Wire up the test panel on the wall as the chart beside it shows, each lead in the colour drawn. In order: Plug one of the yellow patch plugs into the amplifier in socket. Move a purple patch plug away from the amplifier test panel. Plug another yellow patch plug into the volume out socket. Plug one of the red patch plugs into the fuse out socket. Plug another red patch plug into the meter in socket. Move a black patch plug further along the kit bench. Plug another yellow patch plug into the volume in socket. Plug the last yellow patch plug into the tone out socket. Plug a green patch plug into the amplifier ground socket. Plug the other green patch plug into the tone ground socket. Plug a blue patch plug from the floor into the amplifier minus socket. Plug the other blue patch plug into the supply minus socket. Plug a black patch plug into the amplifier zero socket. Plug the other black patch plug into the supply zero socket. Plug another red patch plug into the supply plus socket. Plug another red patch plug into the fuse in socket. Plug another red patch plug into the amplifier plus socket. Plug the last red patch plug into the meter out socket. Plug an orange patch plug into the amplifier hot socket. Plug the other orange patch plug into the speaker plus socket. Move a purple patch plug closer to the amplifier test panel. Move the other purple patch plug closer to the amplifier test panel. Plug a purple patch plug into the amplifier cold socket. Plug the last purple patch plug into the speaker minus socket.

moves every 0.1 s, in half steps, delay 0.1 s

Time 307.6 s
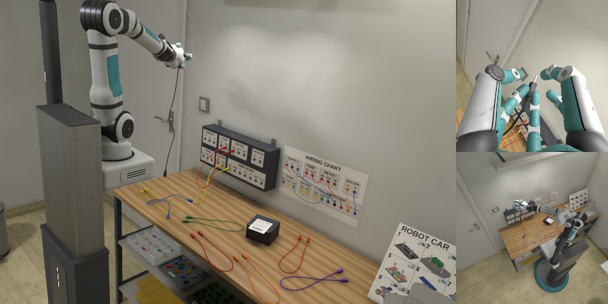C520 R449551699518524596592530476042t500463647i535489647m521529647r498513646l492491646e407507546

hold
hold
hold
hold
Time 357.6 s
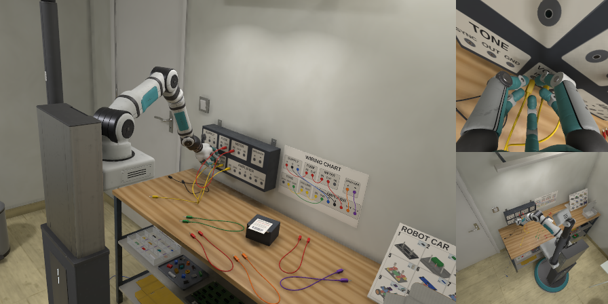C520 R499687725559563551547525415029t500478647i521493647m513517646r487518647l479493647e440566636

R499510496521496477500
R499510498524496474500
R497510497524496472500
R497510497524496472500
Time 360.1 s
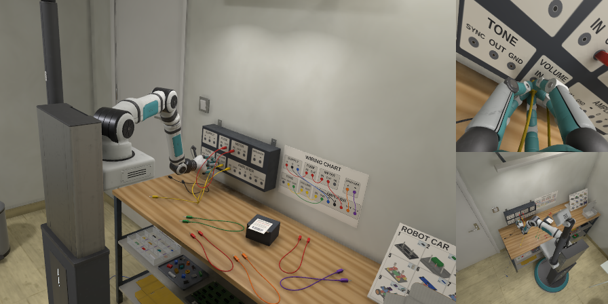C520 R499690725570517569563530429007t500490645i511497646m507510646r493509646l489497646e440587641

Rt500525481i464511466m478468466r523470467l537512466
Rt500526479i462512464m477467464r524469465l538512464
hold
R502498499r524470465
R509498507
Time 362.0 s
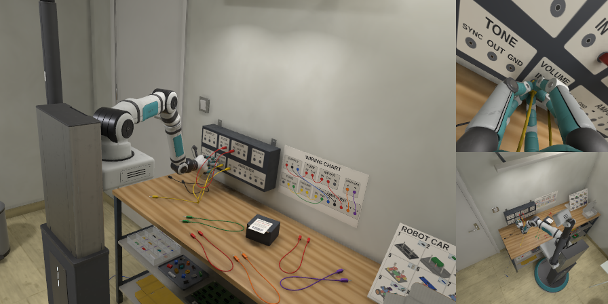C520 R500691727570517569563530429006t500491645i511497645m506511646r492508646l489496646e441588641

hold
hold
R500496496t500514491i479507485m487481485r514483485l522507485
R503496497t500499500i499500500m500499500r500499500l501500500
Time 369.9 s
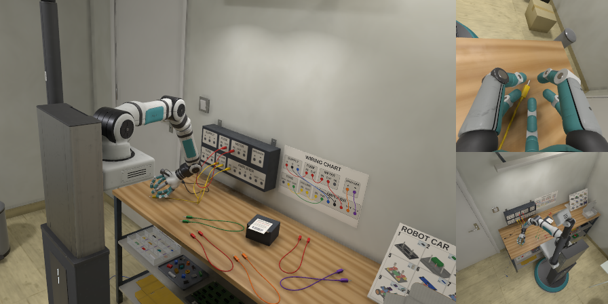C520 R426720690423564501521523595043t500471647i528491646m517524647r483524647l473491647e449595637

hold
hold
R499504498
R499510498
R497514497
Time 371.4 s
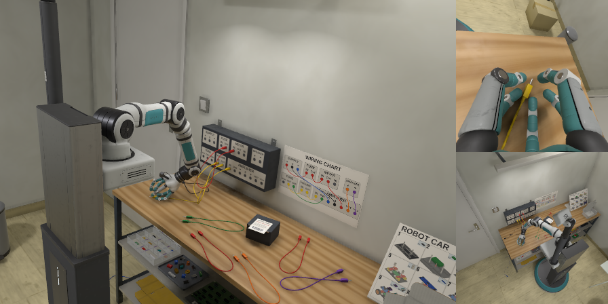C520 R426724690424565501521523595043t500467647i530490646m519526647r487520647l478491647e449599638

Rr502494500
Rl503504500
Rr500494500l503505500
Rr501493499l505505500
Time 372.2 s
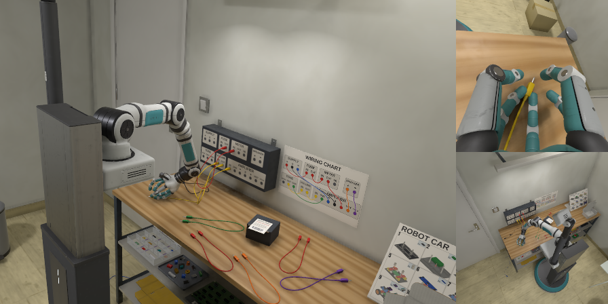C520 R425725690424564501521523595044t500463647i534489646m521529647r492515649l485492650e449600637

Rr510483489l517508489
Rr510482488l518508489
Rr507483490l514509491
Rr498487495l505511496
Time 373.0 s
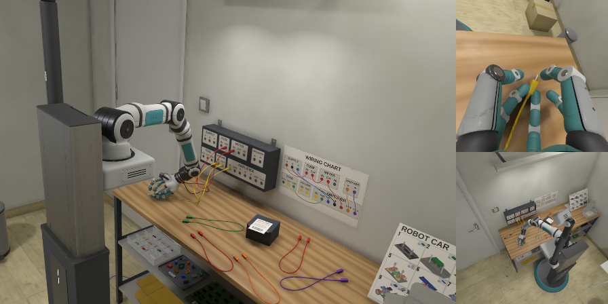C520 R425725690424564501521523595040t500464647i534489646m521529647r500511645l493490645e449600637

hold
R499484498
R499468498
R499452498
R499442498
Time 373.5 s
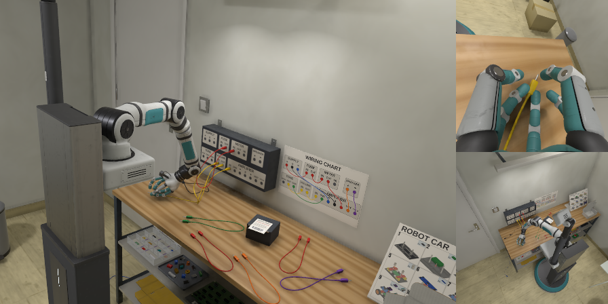C520 R425721690424564501521523595040t500464647i534489646m521529647r500511645l493490645e449594638

R501438497
R500442496
R499456496
R499472498
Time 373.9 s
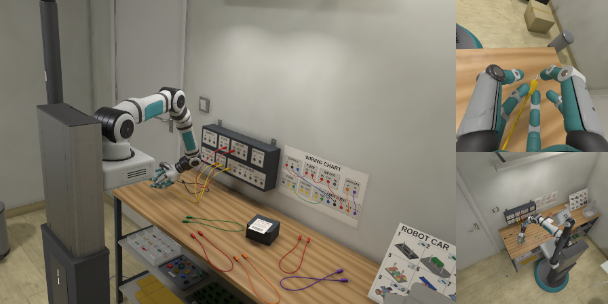C520 R425708690424565501521523595040t500464647i535489646m521529647r500511645l493490645e448582637

R499486498
hold
hold
hold
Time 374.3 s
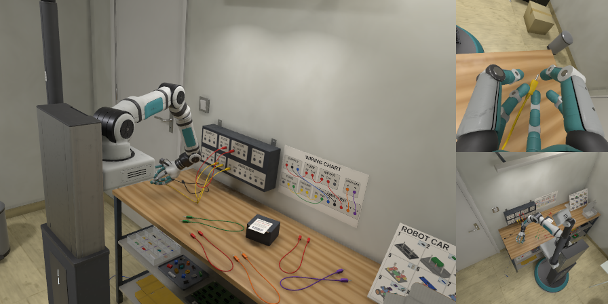C520 R425706690424564501521523595040t500464647i535489646m521529647r500511645l493490645e448581637

R501488497501506502500
R504476500502514506500
R508470503505526509500
R511468507507536512500
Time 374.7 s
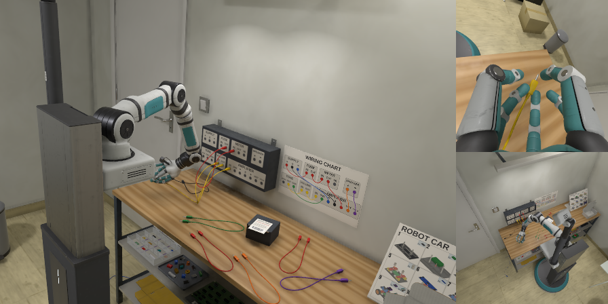C520 R426702691422561511531523592040t500464647i535489646m521529647r500511645l493490645e450577635

R517468511508548514500
R520470514508556514500
R523472517507560512500
R523472517505560509500
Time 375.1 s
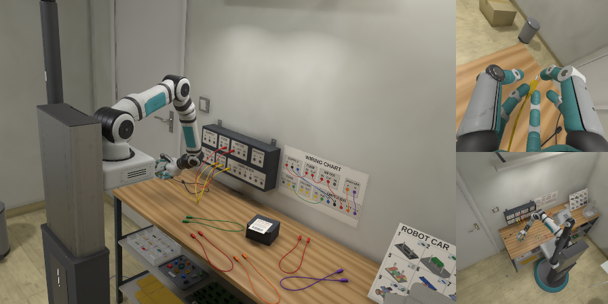C520 R430695696428552545563523574040t500464647i535489646m521529647r500511645l493490645e454570631

R526472518503560503500
R527472520502558499500
R527476520500556496500
R527478520499554492500
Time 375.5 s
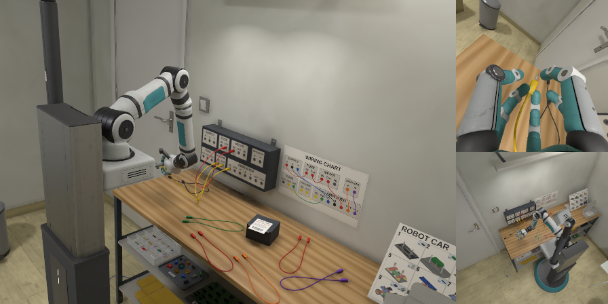C520 R437690701454551573589522540040t500464647i535489646m521529647r500511645l493490645e451560629

R527478520498552490500
R527480520496548491500
R527482520496546489500
R527484522496546489500
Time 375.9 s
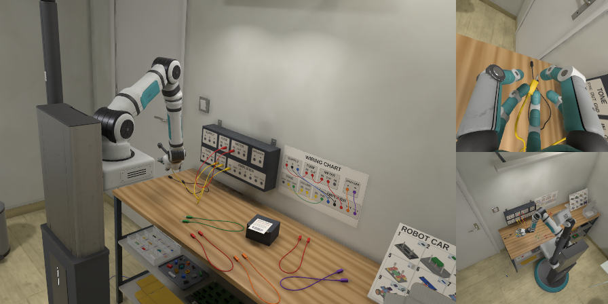C520 R444686706488556582599516504040t500464647i535489646m521529647r500511645l493490646e441553629

R527484522496544491500
R526488522495544493500
R526490522496544495500
R526490522497546497500
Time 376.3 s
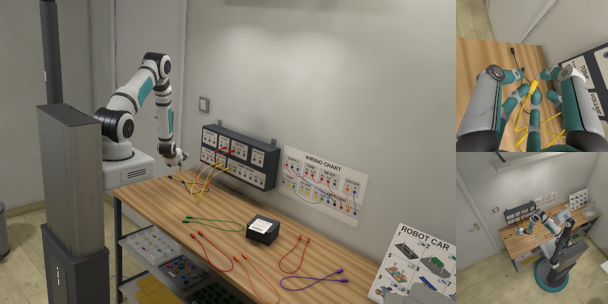C520 R451684711518559579595510471040t500464647i535489646m521529647r500511645l493490646e432550631

R526492524496546501500
R526494524498546505500
R526498524499546509500
R526500524501546513500
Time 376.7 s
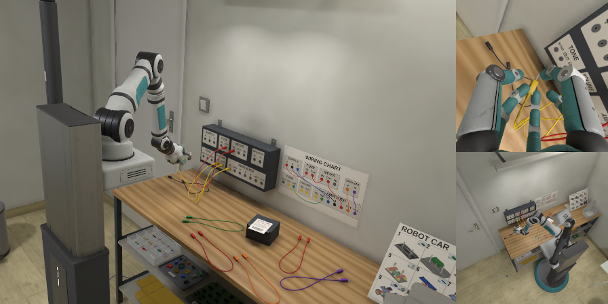C520 R458684716541562567579512440040t500464647i535489646m521529647r500511645l493490646e425552634

R527500526502542516500
R528504528502538516500
R534506532502528512500
R538506537502516510500
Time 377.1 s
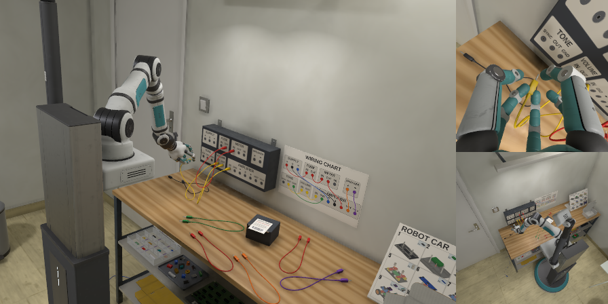C520 R465685723551567554557521421040t500464647i535489646m521529647r500511645l493490646e424556636

R545506541502508506500
R548508542
R545508539
R536504533
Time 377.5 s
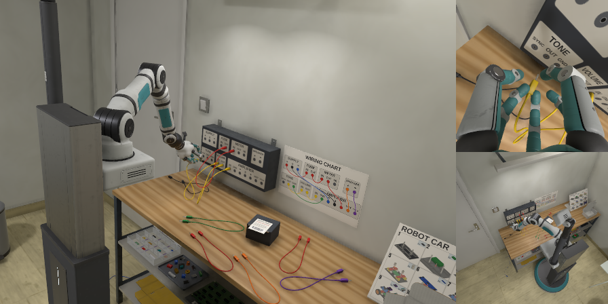C520 R474688733551568553554523419040t500464647i535489646m521529647r500511645l493490646e429564639

R526502522
R518500513
R508498505
hold
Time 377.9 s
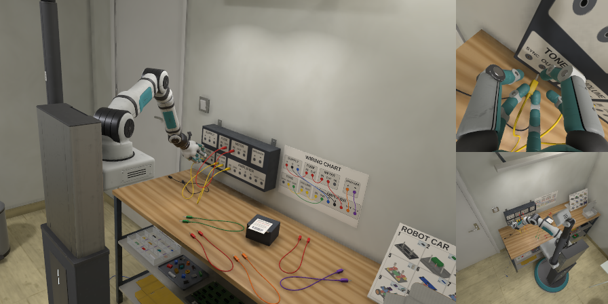C520 R479689737551568553554523419040t500464647i535489646m521529647r500511645l493490646e431568639

hold
Ri491503500
hold
hold
hold
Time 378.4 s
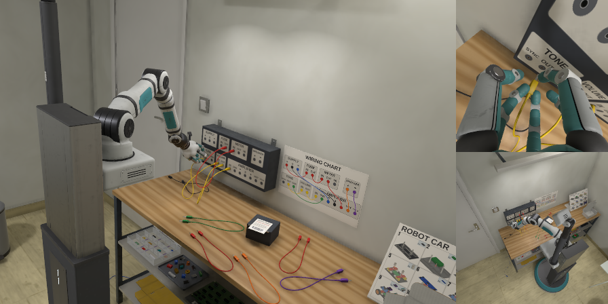C520 R479689737551568553554523419040t500464647i527491647m521529647r500511645l493490646e431568639

hold
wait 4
R505494502498502501500
R511494507497502503500
R512494508497502503500
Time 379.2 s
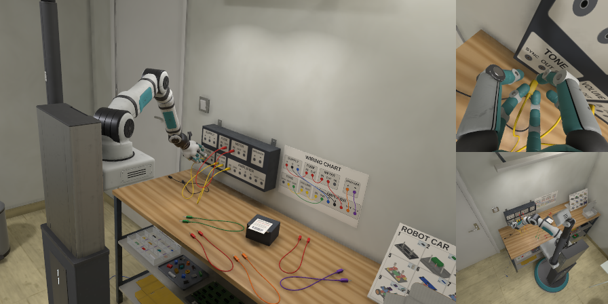C520 R479688738551568552553522418040t500464647i526492646m521529647r500511645l493490646e431568640

R509494507497502503500
R506496504
R505496502
R504498500
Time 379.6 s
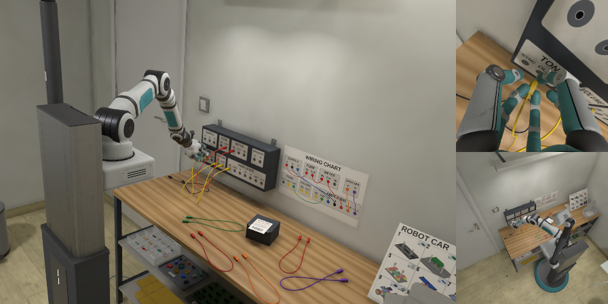C520 R481688739550570550552522417040t500464647i526492646m521529647r500511645l493490646e432570640

R504500500
R506502500
hold
R504498499
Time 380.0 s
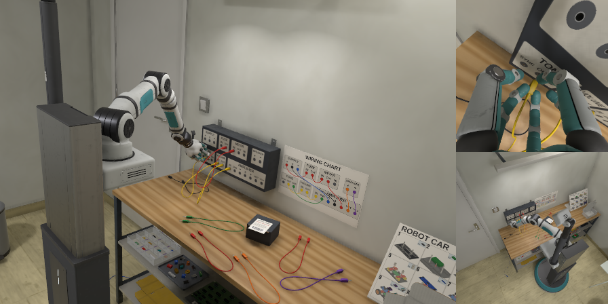C520 R483689740550570550552522417040t500464647i526492646m521529647r500511645l493490646e433571640

R503496501
hold
hold
hold
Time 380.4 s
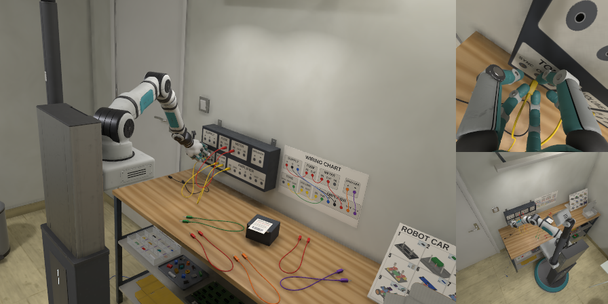C520 R483689741550570550552522417040t500464647i526492646m521529647r500511645l493490646e433571640

R500496496505500496500
R500496496509500490500
R499498496510500488500
R499498496511500489500
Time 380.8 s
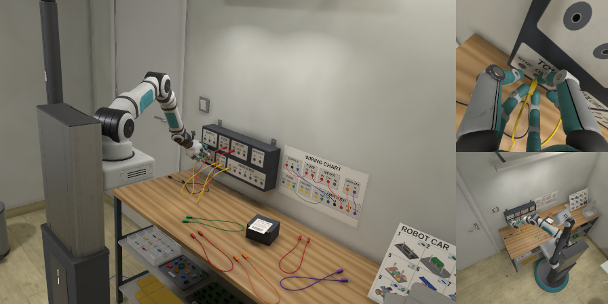C520 R483688741553566553553523418040t500464647i526492646m521529647r500512645l493490646e432572640

R502496499
R505496502503500497500
R508496503
R508496503
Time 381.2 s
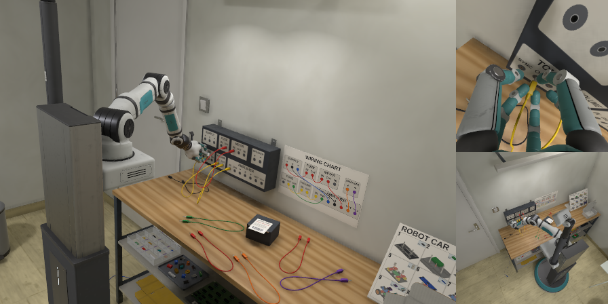C520 R483688741556561556554524419040t500464647i526492646m521529647r499512645l492490646e432573641

R508496503
hold
hold
hold
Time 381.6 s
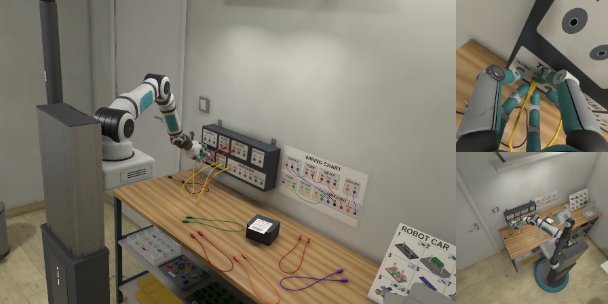C520 R484688742556561556554524419041t500464647i526492646m521529647r499512645l492490646e432573641

Rt500514500i496501500m492489500r494509500l490497500
hold
Rr494509500l490496500
Rr493508499l489497499
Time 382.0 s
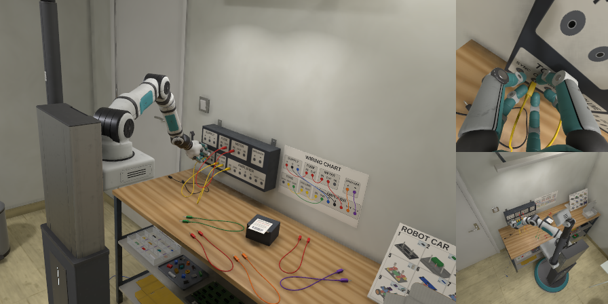C520 R484688742556561556554524419031t500475647i523493647m515521647r495518645l485488646e432573641

Rr494502501l494502501
Rr495499501l497504501
Rr497497502l500505501
Rr499497501
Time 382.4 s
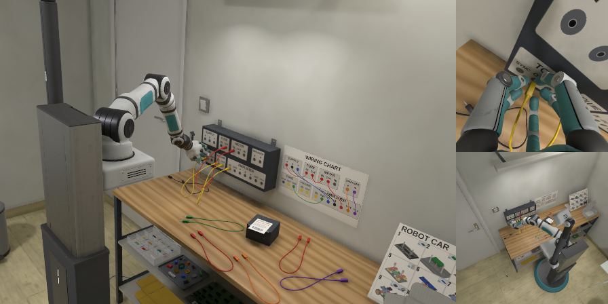C520 R484688742556561556554524419031t500477647i522493646m513519647r488521646l478490646e432573641

Rl501502500
Rr500498500
Rl500501500
hold
R500498496
R497500493505500496500
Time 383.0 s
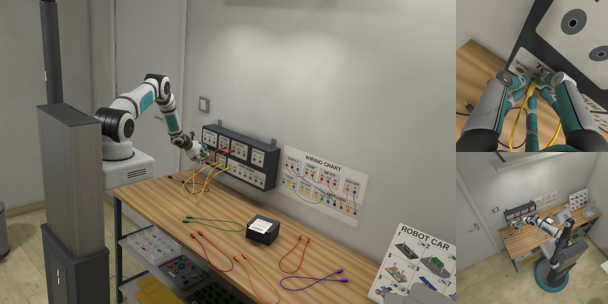C520 R484688742556561556554524419029t500477647i522493646m513519647r487518647l479493646e432573641

R496500491510500492500
R495504493516500485500
R496504495520500480500
R496506495521500477500
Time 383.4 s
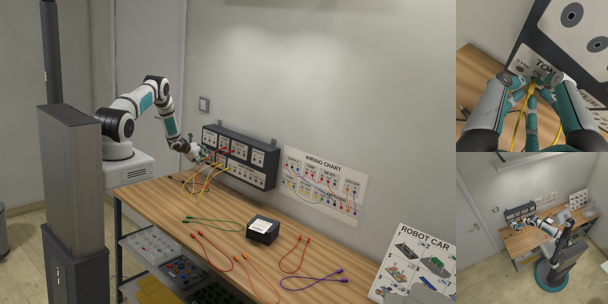C520 R484689741562549562557527422029t500477647i522493646m513519647r487518647l478493646e431577642

R496506495523502476500
R496506495523502476500
R498506494524500478500
R498504494519500482500
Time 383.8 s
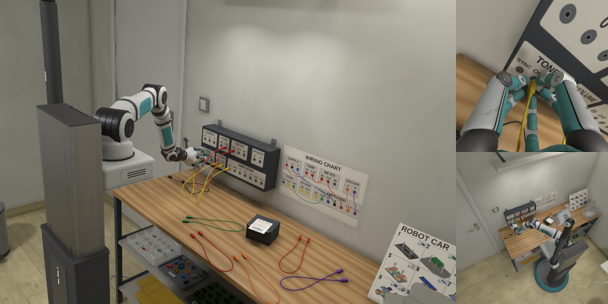C520 R483690741569526568561530427029t500477647i522493646m513519647r487518647l478493646e429588644

R498502494514500486500
hold
hold
hold
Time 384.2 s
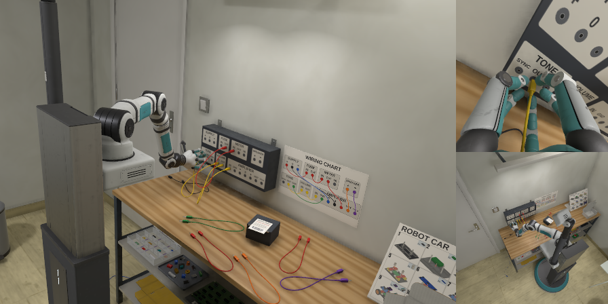C520 R483690741570517569563531429029t500477647i522493646m513519647r487518647l478493646e428592644

hold
Rt500504500i497501500m498497500r502497500l503501500
Rt500505500i496501500m497496500r503496500l504501500
R499498498t500505500i496501500m497495500r503496500
Rt500505500i495501500m497495500r503496500l504502500
Rt500505500i495502500m497495500r503496500l504502500
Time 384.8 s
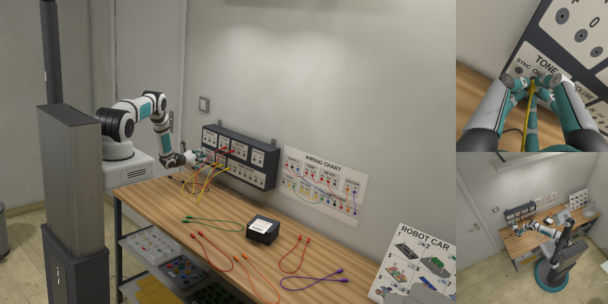C520 R483691741570518569563531429020t500483647i518494647m511515647r490515647l482494646e428593644

Rt500505500i495502500m496495500r503496500l504502500
Rt500506500i495502500m496495500r503495500l505501500
Rt500501499i495502500m496495499r500499499l505501500
Rt500500499i495502500m499499499l501500500
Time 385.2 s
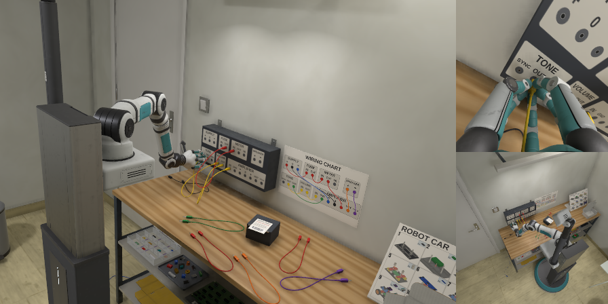C520 R483691741570518569563531429011t500487648i513496647m508511648r491512648l486495647e428593644

Rt500508496i492503495m493491494r507491494l509503495
Rt500520488i478507483m485479482r516478483l523508483
Rt500525485i471509476m481472475r521473476l531510476
Rt500523485m481473475
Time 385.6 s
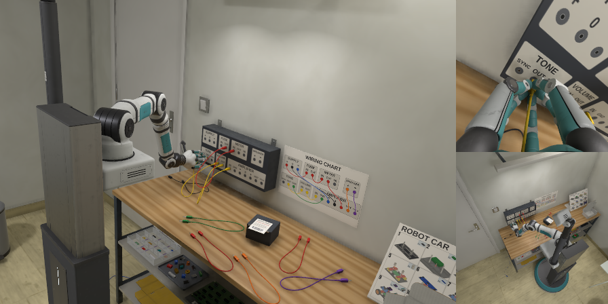C520 R483690741570517569563531429008t500489647i511497646m507510647r492510646l487497646e428593644

Rl528508478
Rr519475477
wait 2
R508498503
R514498510t500525482i468510473m479471470r521473472l531509474
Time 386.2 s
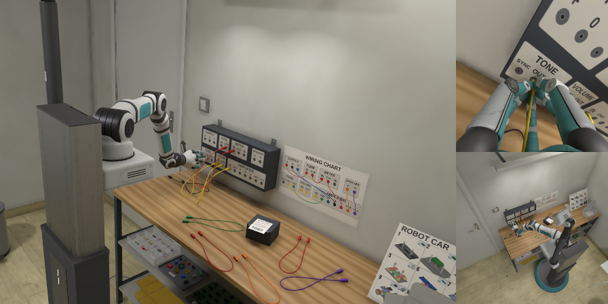C520 R483690741570517569563531429007t500489646i511497646m507510647r492509646l488497646e429593644

R518496514t500528479i466511469m477468466r523470468l534510470
R522496519t500530477i463511465m476466462r525468464l537511466
R524496519
R521496516
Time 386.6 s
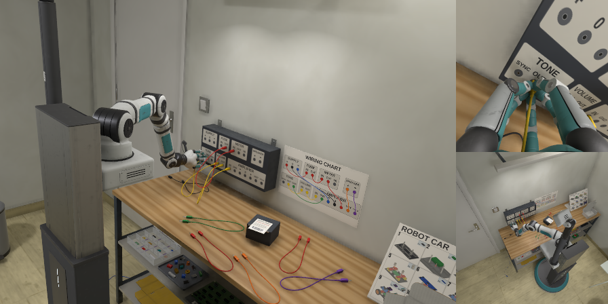C520 R484691743570517569563530429006t500490646i511498645m505510647r491508646l488497645e429595644

hold
R521496516
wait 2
R516496509
R510496503
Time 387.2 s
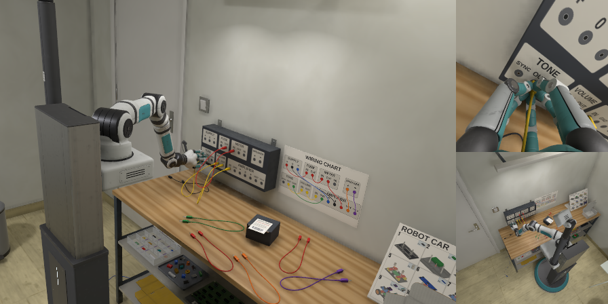C520 R484691743570517569563530429006t500490646i511498645m505511647r491507646l488497645e429595644

R503496497
R499496492
R499496492
hold
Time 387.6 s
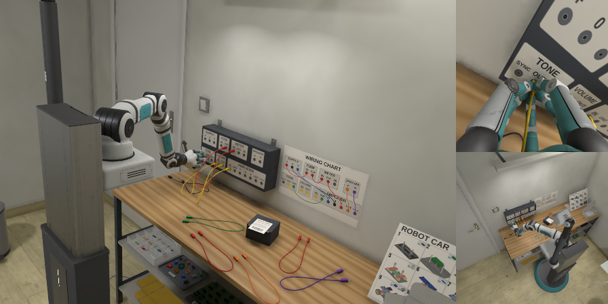C520 R484690742570517569563530429006t500490646i511498645m505511647r491507646l488497645e429594645

hold
R500498496t500525481i467509471m480468468r523473469l533510471
R501498497t500509491i485503487m491484485r512488486l516505487
Rt500488499i508496499m507505497r498508498l493497499
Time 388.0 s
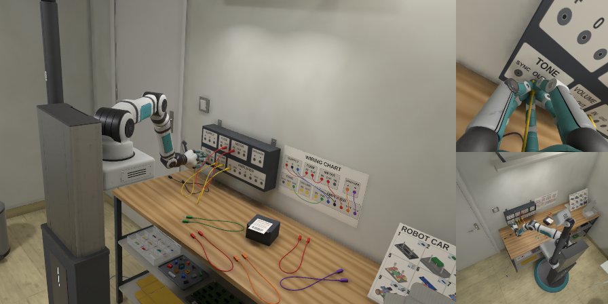C520 R484690742570517569563531429006t500490646i511498645m505511647r491507646l488497645e429594644

R498498494t500481501i517493501m512513500r492516501l484495501
R484496480t500480502i518493502m513515501r490518502l482494502
R468492467t500488502
R454486453497500503500t500497500i505498501m504505501r497505501l495498501
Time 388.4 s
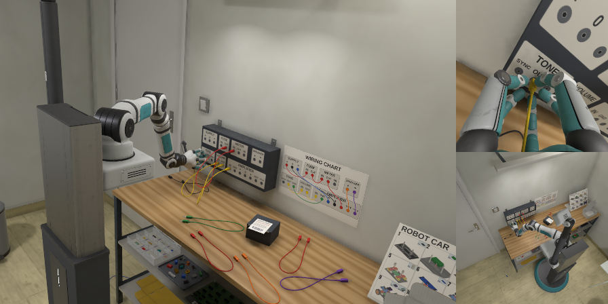C520 R482690740570518569563531429039t500471646i526491646m516522646r484522646l474492646e427591645

R447478445492502507500t500501500
R445466444486502514500m499499500r501499500
R448460447483500517500m499499500
R460462457487500516500
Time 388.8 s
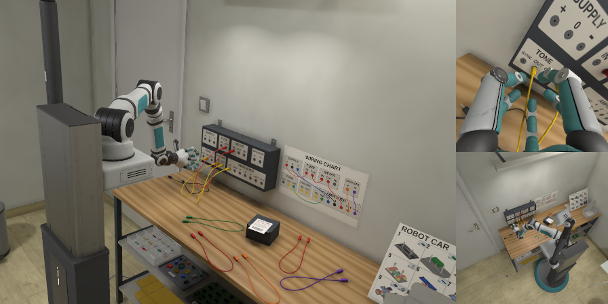C520 R470686728568528567561530426044t500470646i529490646m518524646r483524647l472491647e421573643

R473474469490500512500
R486486486
R496494495498502501500
hold
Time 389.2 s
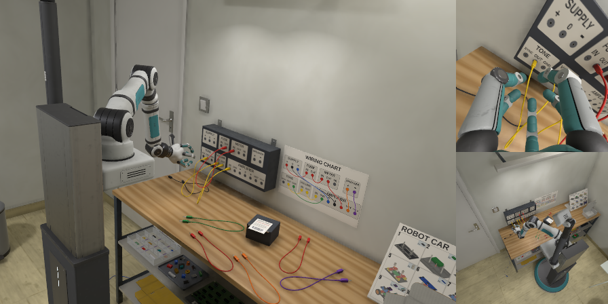C520 R465682723566537565559529424043t500471646i529490646m517524646r483524647l472491647e419565641

R499496498500500500500
R500496496500498500500
R503496486500492500500
R506494476498486501500
